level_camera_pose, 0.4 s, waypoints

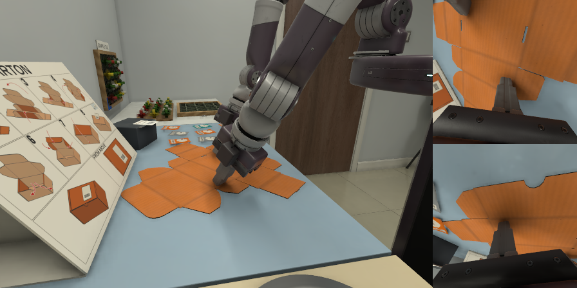R 3 240 623, -43 90 -9, 67 25 -70, 0. L 6 243 454, -38 85 36, 62 52 -58, 0. Base. Camera 258, -1 34 94, 100 2 0
R501560406457590491567525430000 L501561363462585536562552442000 B500500500

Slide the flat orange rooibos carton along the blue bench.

R507561402458590489564521426000 L505562360464586538559552438000
